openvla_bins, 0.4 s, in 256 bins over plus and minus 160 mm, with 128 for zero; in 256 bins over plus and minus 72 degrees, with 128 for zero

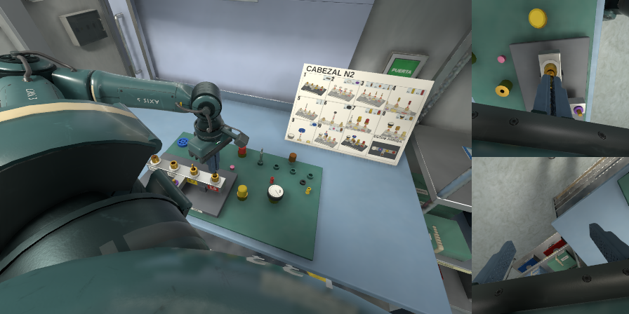R 386 173 157, 0 70 72, -68 -53 51, 110. L -62 28 567, -1 70 72, -63 55 -54, 4. Base. Head 47 46. Camera 563, 0 -70 -72

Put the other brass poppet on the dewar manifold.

128 128 128 128 128 128 255 128 139 139 128 128 128 0 128 128 128 128 128
